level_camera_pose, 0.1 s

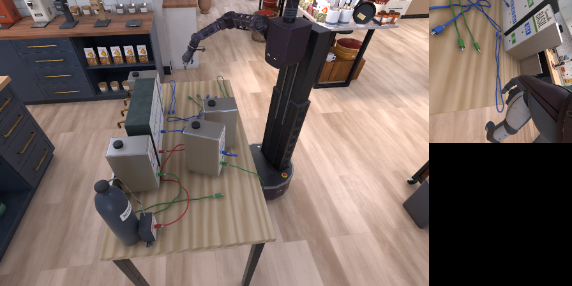R -195 828 1612, -10 95 30, -59 19 -79, 42, tips 13 2 98, 13 76 100, 5 37 63, -8 34 56, -18 33 50. Base. Camera 1830, 0 71 70, 100 0 0
R451707653490595530441519421042t500500500i500500500m500500500r500500500l500500500 B500500500

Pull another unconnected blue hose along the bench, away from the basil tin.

R451707653490595531441519421042 B548477518
